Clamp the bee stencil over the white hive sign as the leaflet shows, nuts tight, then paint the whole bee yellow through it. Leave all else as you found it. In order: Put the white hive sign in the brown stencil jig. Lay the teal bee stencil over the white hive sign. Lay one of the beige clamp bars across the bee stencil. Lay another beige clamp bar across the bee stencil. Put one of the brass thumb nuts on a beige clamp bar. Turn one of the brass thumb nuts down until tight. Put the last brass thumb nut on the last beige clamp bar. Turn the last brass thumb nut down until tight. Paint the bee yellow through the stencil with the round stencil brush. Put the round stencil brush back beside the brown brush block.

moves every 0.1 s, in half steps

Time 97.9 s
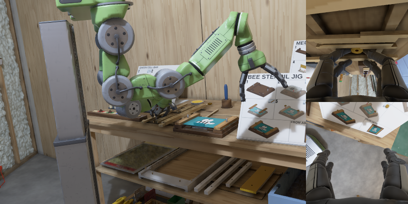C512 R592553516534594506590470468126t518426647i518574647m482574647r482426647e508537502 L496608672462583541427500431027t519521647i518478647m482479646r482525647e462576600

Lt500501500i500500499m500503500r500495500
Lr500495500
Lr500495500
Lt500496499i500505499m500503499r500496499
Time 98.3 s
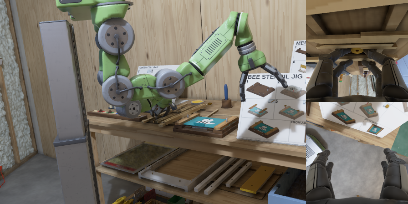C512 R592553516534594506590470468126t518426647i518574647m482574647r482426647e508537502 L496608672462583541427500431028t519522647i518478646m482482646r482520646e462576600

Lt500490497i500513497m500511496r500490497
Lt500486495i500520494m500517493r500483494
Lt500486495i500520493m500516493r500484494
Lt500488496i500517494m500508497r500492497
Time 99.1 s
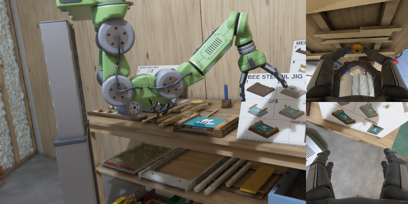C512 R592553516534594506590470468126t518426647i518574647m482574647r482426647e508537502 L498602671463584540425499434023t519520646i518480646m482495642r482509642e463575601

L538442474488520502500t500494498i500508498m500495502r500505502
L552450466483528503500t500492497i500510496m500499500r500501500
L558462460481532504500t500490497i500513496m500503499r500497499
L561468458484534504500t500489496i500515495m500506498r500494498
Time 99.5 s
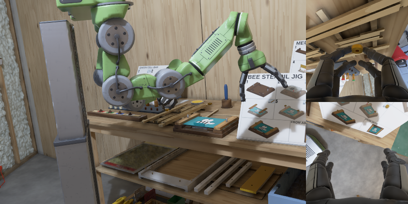C512 R592553516534594506590470468126t518426647i518574647m482574647r482426647e508537502 L509593664469587538414490451023t519520646i518480646m482493642r482510643e467568602

L562476455488536502500t500487495i500517494m500506497r500493497
L563482453491538500500t500489496i500515495m500503499r500497499
L560490452495538499500t500488496i500517494m500503498r500496498
L556494449498538497500t500490497i500515495m500501500r500499500
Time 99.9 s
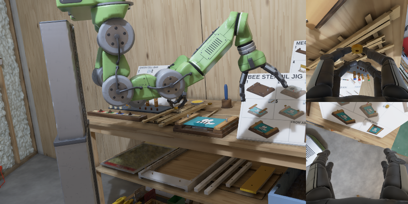C512 R592553516534594506590470468126t518426647i518574647m482574647r482426647e508537502 L522590654478589540404487476023t519519646i518480646m482495642r482508642e470563601

L551496448500538493500t500488496i500517494m500503499r500497499
L539496448504536491500t500487495i500519493m500505498r500495498
L532494447508534491500i500518493r500495498
L524492449510532490500t500490496i500514495m500501499r500499499
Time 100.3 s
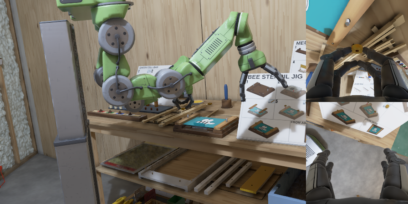C512 R592553516534594506590470468126t518426647i518574647m482574647r482426647e508537502 L531589643495588548400493501023t519519646i518480646m482495642r482508642e468568597

L521494449510530490500t500494498i500508498m500495502r500505502
L517494449510530490500t500496498i500506498m500493502r500507502
L514500455508526491500t500495498i500507498m500495502r500505502
L509510467505520493500t500494498
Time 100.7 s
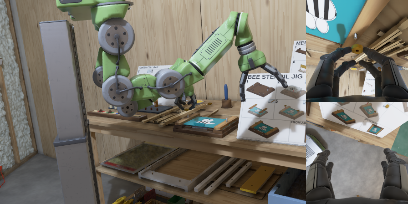C512 R592553516534594506590470468126t518426647i518574647m482574647r482426647e508537502 L535589634511584553402499520024t519520646i518480646m482490644r482514644e461572594

L506514478504512495500
Li500508497r500499499e470468496
L499502498500502500500m500501500
L498498501
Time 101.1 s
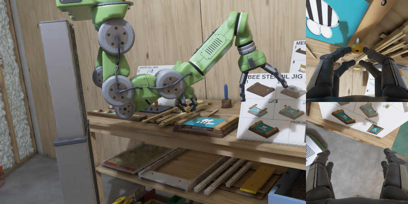C512 R592553516534594506590470468126t518426647i518574647m482574647r482426647e508537502 L536590632514583554403500525024t519520646i518480646m482490644r482513644e459573593

Le480460498
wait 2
L497506499
L497512499502500499500
L496512500
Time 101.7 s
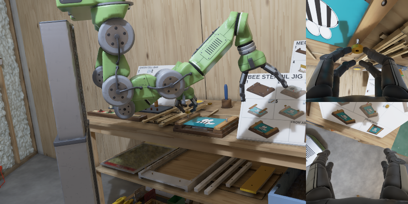C512 R592553516534594506590470468126t518426647i518574647m482574647r482426647e508537502 L536592632514583554403500524024t519520646i518480646m482490644r482513643e458574593

L497510499
L497510499
L497510499
L497510499
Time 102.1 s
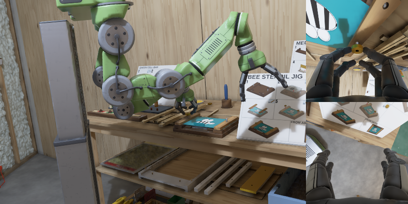C512 R592553516534594506590470468126t518426647i518574647m482574647r482426647e508537502 L535594632514583554403500525024t519520646i518480646m482490644r482513643e457574593

L497510499
L497508499
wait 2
Lt500496499i500506499
Lt500499500i500502500
Lt500501500i500499500m500499500
Lt500501500m500498500r500502500
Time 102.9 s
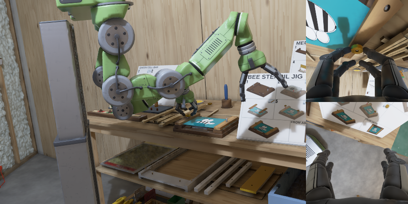C512 R592553516534594506590470468126t518426647i518574647m482574647r482426647e508537502 L535596632514583554403500525026t519521647i518478646m482490644r482513643e456575593

Lt500502500i500498500m500497500r500503500
Lt500503500i500498500m500497500r500504500
Lt500506500i500494500m500492501r500507501
Lt500504500m500488502r500509502
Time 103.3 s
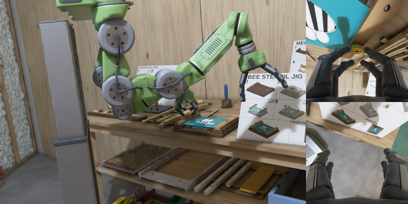C512 R592553516534594506590470468126t518426647i518574647m482574647r482426647e508537502 L535596632514583554403500525035t519525647i518475646m482485644r482518644e456575593

Lt500503500i500497500m500488502r500509502
Lm500491502r500507502
L500498500497494499500
L497500502489464501500
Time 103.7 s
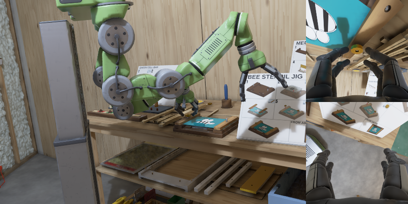C512 R592553516534594506590470468126t518426647i518574647m482574647r482426647e508537502 L535596632512584553402501521038t519527647i518473646m482474647r482526646e457575593

L496502505480432502500
L496502505474418499500m500499500
L496500505472418495500
L490500503473422490500
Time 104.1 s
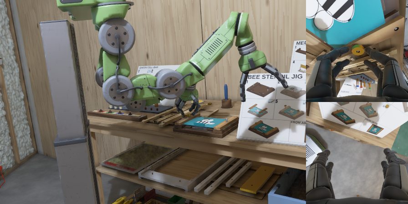C512 R593554516534594506590470468126t518426647i518574647m482574647r482426647e508537502 L534597633487592537406500465038t519527647i518473646m482473647r482526646e470567596

L485500502474426487500
L486500499477432483500
L490500499478440482500
L492502498482446480500
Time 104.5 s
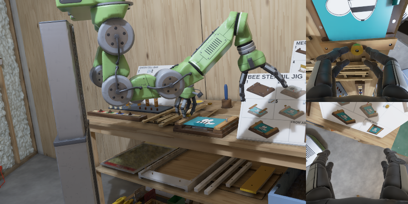C512 R592553516534594506590470468126t518426647i518574647m482574647r482426647e508537502 L532597632486598514433500426038t519527647i518473646m482473647r482526646e471558599

L493504500483452478500
L492506498484462477500
L492504498487472477500e476522498
L493500500492486486500
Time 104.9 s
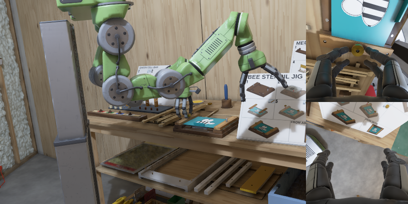C512 R593553516534594506590470468126t518426647i518574647m482574647r482426647e508537502 L531599631499600501454501411038t519527647i518473646m482473647r482526646e467562599

hold
L499498498499500498500
hold
hold
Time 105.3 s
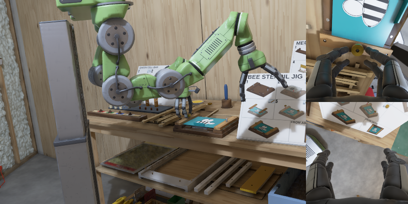C512 R593553516534594506590470468126t518426647i518574647m482574647r482426647e508537502 L531598631500600500454500411038t519527647i518473646m482473647r482526646e466562599

hold
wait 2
L497500502
hold
hold
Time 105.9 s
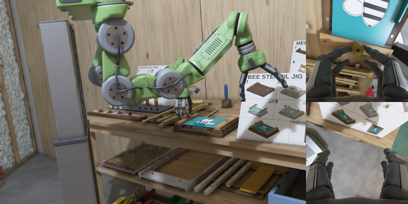C512 R592553516534594506590470468126t518426647i518574647m482574647r482426647e508537502 L531599632500600500454500411038t519527647i518473646m482473647r482526646e466563599

L499498498
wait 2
L498498497
L500498496t500495500i500505500m500505500r500496500
Li500509500
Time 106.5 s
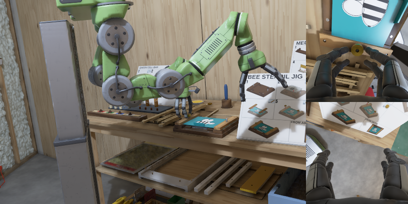C512 R592553516534594506590470468126t518426647i518574647m482574647r482426647e508537502 L531598631500600500454500411037t519526647i518473646m482474647r482526646e466562599

L499498498t500495500i500504500m500505500r500496500
Lt500495500i500504500m500505500r500496500
Li500499500m500505500r500496500
Lt500499500i500501500m500501500r500499500
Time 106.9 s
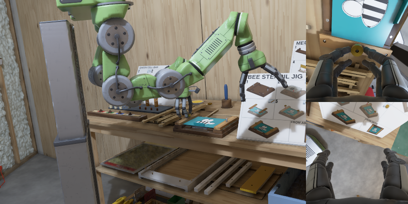C512 R592553516534594506590470468126t518426647i518574647m482574647r482426647e508537502 L531598631500600500454500411027t519521647i518478647m482480647r482521646e466562599

Lt500489496i500517494m500515494r500485495
Lt500478490i500533485m500529485r500471486
L499498503500524500500t500472486i500539479m500534480r500466481
L502498508500568500500t500475488i500534482m500520489r500480489
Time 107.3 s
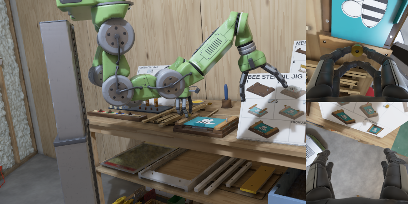C512 R593553516534594506590470468126t518426647i518574647m482574647r482426647e508537502 L531598631500600500449500414022t519519646i518481646m482495640r482506641e466562599

L507498512500602500500t499477490i500532485m500515493r500485493
L510498513500616500500t499480492i500528488m500512495r500488495
L512498509502618499500t499482493i500526489m500510496r500489496
L513498506502618499500t500483494i500524491m500508497r500491497
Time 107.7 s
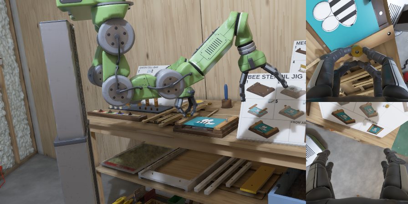C512 R592553516534594506590470467126t518426647i518574647m482574647r482426647e508537502 L534599633500600500404500473022t519519646i518481646m482495641r482506642e468559600

L515498503502618499500t500485495i500521493m500506498r500494498
L516498500500618500500t500487496i500518494m500504499r500497499
L516498496500618500500t499490497i500514495m500501500r500500499
L514498492500618500500t499492497i500511497m500497501r500503501
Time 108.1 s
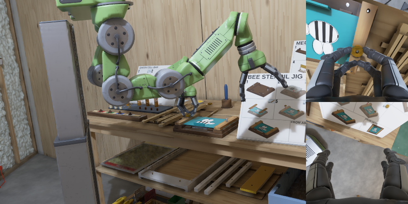C512 R592553516534594506590470468126t518426647i518574647m482574647r482426647e508537502 L537598632499600500415500553023t519520647i518481646m482494642r482507643e470555601

L512498489501618497500t499493498i500508498m500495502r500505502
L508498486501618497500t500495498i500506498m500493502r500506502
L507500484499618498500i500505498m500494502r500506502
L503500482500618500500t500496499i500504499m500495502
